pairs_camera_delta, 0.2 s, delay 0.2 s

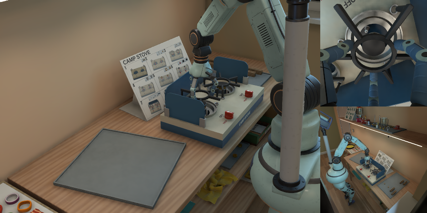R 172 -56 1580, 3 87 49, -100 0 7, 82, tips 0 -48 146, 42 25 147, -43 25 147. Base. Camera 1714, -4 -87 -49

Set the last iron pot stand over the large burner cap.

position x=-1 y=+5 z=+4 rotation rx=+0.4 ry=+0.2 rz=-0.3 grip=-15 thumb thumb_x=+0 thumb_y=+17 thumb_z=-3 index index_x=-23 index_y=-12 index_z=-5 middle middle_x=+23 middle_y=-12 middle_z=-5 | base forward=+0 left=+0 turn_left=+0.0
